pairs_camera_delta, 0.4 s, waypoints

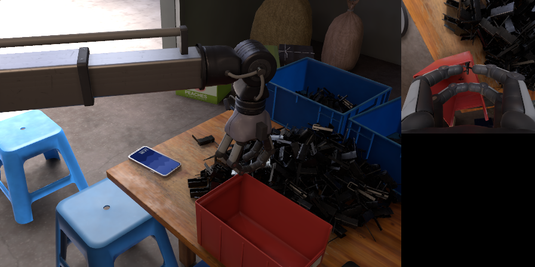R 98 75 859, 0 84 55, 88 -26 40, 14, tips 18 -15 131, 18 14 131, -18 6 130, -18 -6 130. Camera 1185, 0 -84 -55

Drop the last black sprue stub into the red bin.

position x=+4 y=+47 z=-72 rotation rx=-0.2 ry=+0.0 rz=+0.0 grip=-14 thumb thumb_x=+0 thumb_y=+5 thumb_z=-2 index index_x=+0 index_y=-6 index_z=-3 middle middle_x=+0 middle_y=-5 middle_z=-3 ring ring_x=+0 ring_y=+6 ring_z=-2
